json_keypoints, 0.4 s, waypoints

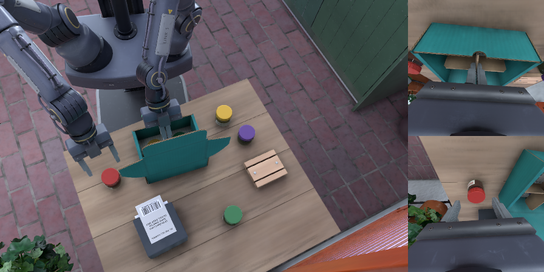R 532 -105 103, 38 14 -91, -34 94 0, 75. L 470 90 70, 50 7 -86, -14 99 0, 2. Base. Camera 901 82 1073, -39 11 -92, 19 98 4
{"right": {"points": [486.9, -121.5, 213.0, 548.6, -149.4, 103.1, 516.2, -60.1, 103.3]}, "left": {"points": [410.2, 81.8, 173.8, 468.9, 101.4, 70.5, 472.0, 79.6, 70.4]}, "base": [0.0, 0.0, 0.000]}

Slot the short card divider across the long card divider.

{"right": {"points": [486.8, -121.2, 213.1, 548.5, -149.2, 103.2, 516.1, -59.9, 103.3]}, "left": {"points": [410.2, 81.0, 153.5, 469.2, 100.1, 50.3, 471.9, 80.0, 50.1]}, "base": [0.0, -0.1, 0.000]}
